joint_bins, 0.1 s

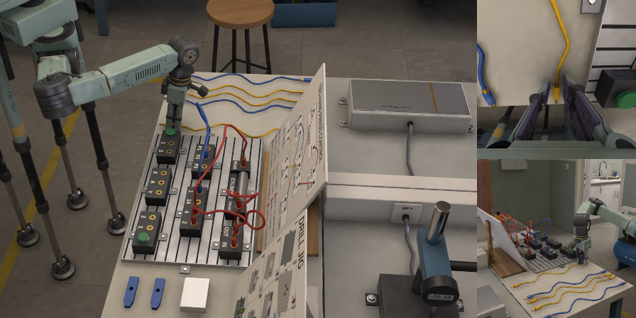R joints 42 107 -82 117 -66 99 43, 592 107 21, -12 -14 -98, 57 -82 5, 24. Torso joints 575. Base. Camera 1672 -865 1199, -48 56 -68, 77 64 -2

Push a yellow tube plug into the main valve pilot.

128 128 128 128 128 128 128 0 128 128 128 128
